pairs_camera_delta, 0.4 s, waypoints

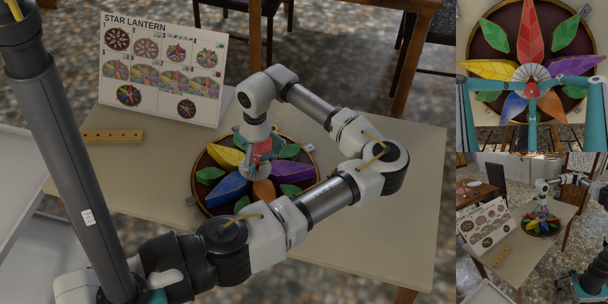R 78 39 1553, 4 63 78, 64 58 -50, 24, tips 0 -18 167, 16 9 167, -16 10 167. Base. Camera 1304, -4 -63 -78

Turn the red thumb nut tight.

position x=-1 y=+0 z=+1 rotation rx=+3.0 ry=+40.8 rz=+50.8 grip=-15 thumb thumb_x=+0 thumb_y=+4 thumb_z=-2 index index_x=-5 index_y=-4 index_z=-2 middle middle_x=+3 middle_y=-4 middle_z=-2 | base forward=+0 left=+0 turn_left=+0.0
